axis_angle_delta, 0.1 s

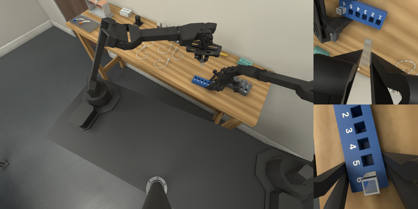R 403 -68 833, 2 46 -89, 100 -6 -1, 45. L 418 21 982, 34 -19 -92, 6 98 -18, 12. Camera -150 26 1486, 41 19 -89, 41 -91 0

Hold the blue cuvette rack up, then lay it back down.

right position: -0.2 -0.1 0.5; rotation: -0.62 0.78 0.04 0.8; gripper: 4.0
left position: 0.0 0.0 -0.2; gripper: 0.9
